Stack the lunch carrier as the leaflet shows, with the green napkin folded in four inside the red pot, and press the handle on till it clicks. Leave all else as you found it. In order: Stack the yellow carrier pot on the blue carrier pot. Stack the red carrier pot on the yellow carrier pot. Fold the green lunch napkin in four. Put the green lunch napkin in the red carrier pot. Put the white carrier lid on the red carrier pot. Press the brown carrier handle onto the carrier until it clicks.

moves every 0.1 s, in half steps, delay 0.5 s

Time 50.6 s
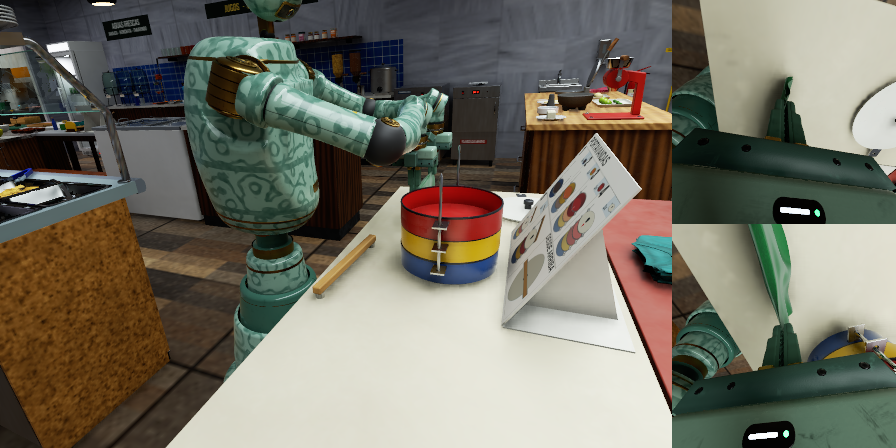C522 R547592515500600500590500456002e520540449 L571592565500600500590500456002e524544620

R464534516 L466534517
R476518511 L476518511
R488508505 L487508507
hold
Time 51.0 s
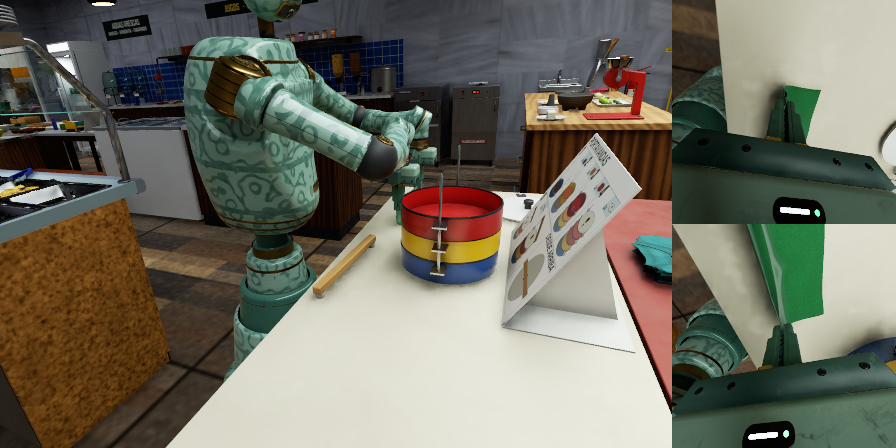C522 R536604520500600500590500456002e516549451 L560604570500600500590500457002e515550626

hold
hold
R500498500500500500522 L500498500500500500522
hold
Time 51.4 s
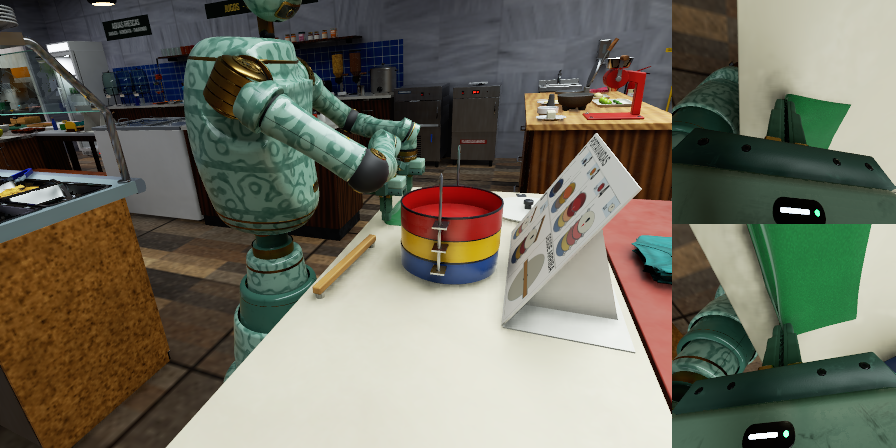C522 R529612524500600500590500456002e512555454 L552612573500600500590500457002e508552631

hold
L498500499
R492498504
R481494509
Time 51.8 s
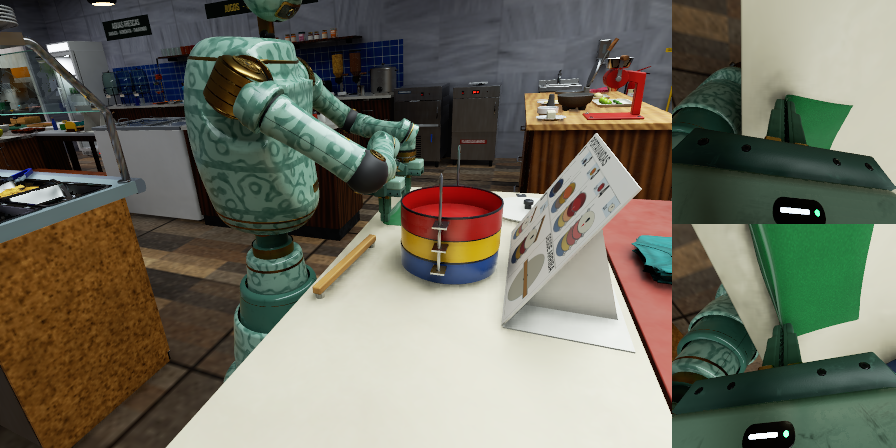C522 R528612524500600500590500456008e512555454 L552612574500600500590500457005e508552631

R478486510 L493496502
R488478505 L481492509
R496460501 L480486511
R498438499 L488476505
R500416500 L498458493502512501500
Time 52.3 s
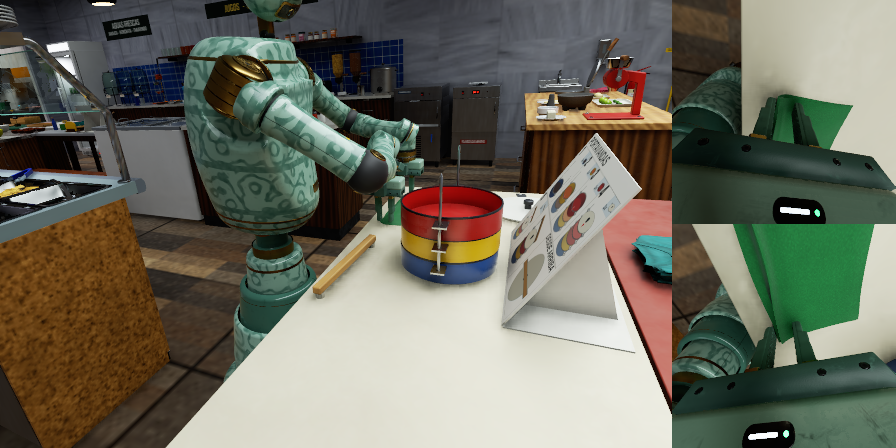C522 R528612525500600500590500456024e512555454 L552612574500600500590500457024e508552631

R500396500 L499440477502534501500
R500384500e539416504 L500434460500558500500
R497382501e534412504 L500442448500578500500
R497382501e530404505 L499456441502588501500
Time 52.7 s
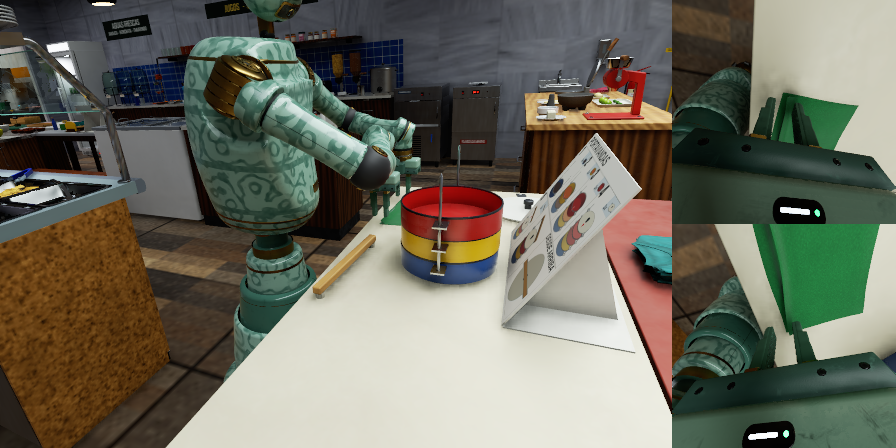C522 R525607526500600500590500456024e514552454 L549611575500600500590500457024e507550633

R497380501e524398505 L500472439500590500500
R497380501e515396505 L500484439500592500500
R497380501e509398505 L498490439500592500500e525524445
R498388499e503406503 L498498439500590500500e520528443
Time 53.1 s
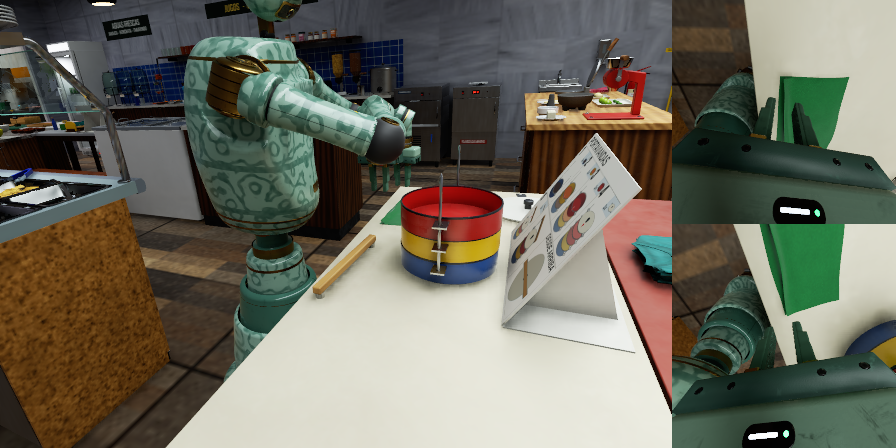C522 R525586526501600500590499456024e522537454 L549599570500600500577500436024e511546632

R498404499 L499508441500586500500e515530444
R497428501 L499514456500566500500e505528456
R497456501 L498520479500532500500e494524477
R497478501 L499520496499508497500
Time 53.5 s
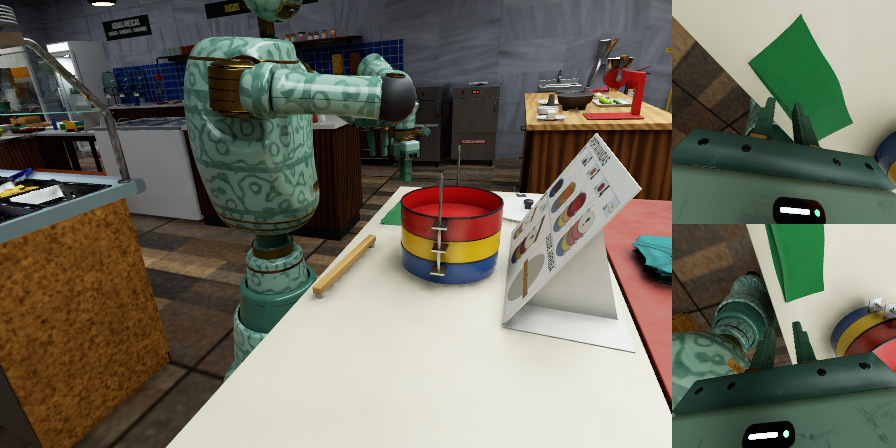C522 R525561526501600500590499456024e527516454 L549592558500600500520500402024e519548623

R500488500 L498512499
R500494500 L500504500500500500500
hold
hold
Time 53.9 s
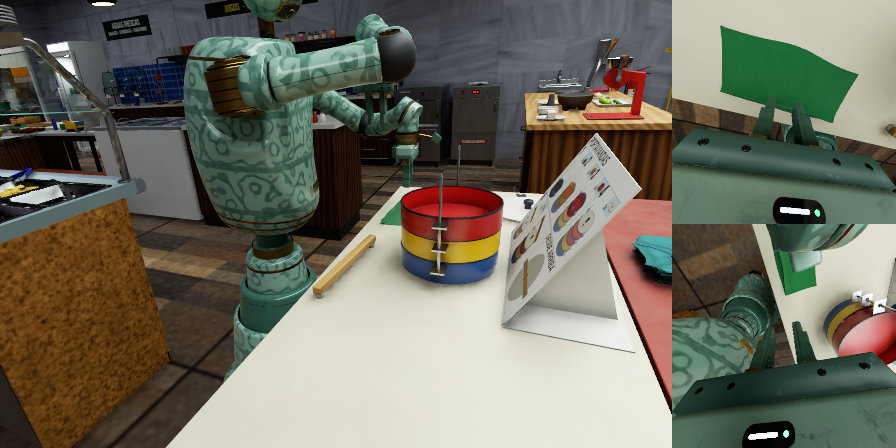C522 R525540526500600500590500456024e526499455 L549594546499600500460500408024e523554611

hold
L500512500500500500531
L503526499
L505548497500498500500
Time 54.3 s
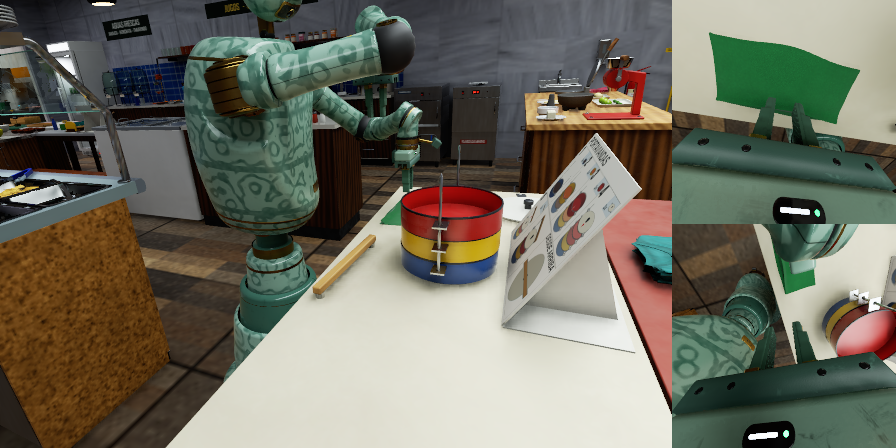C522 R525537526500600500590500456024e526496455 L549597545500600500457500410024e521557610

L507562498500498500500
L503564499
L502556501
L500540500
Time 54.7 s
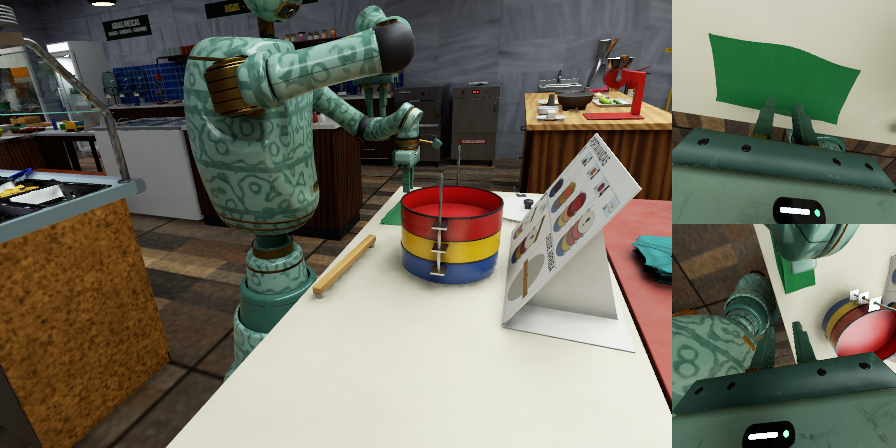C522 R525537526500600500590500456024e526496455 L549598545500600500456500410033e521557610

L498524499
L497516501
hold
hold
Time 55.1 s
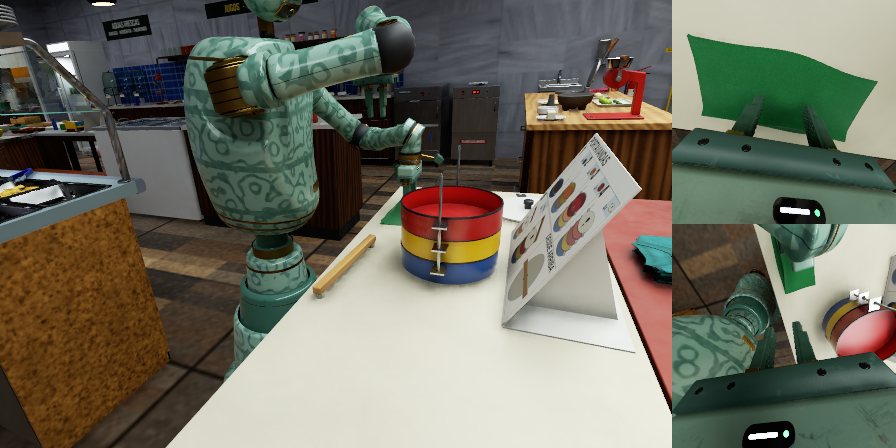C522 R525537526500600500590500456024e526496455 L550610545499600501457500410055e516564607

hold
L497512501500500500490
L497510501500500500490
L497510501502500501490
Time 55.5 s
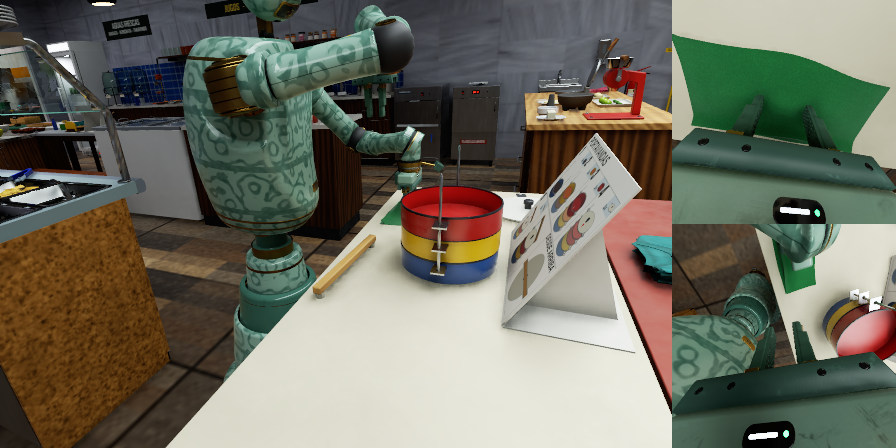C522 R524537526500600500590500456024e526496455 L550614545500600500457500410055e514565607

L497508501501500503490
L497508501499500502490
L499508502500500500490e490508497
L497508501500500500490
L497508501500500500490
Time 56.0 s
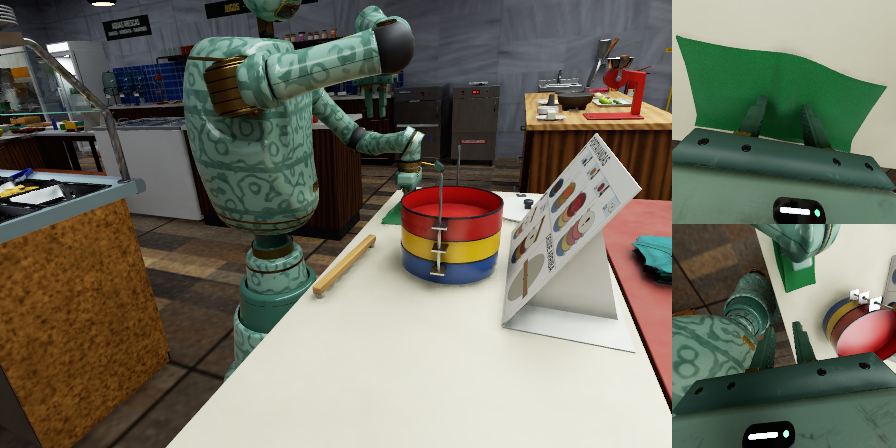C522 R525537526500600500590500456024e526496455 L550614545500600500457500410046e514565607

L497508501500500500490
L497508501502500501491
L499508502502500501493
hold
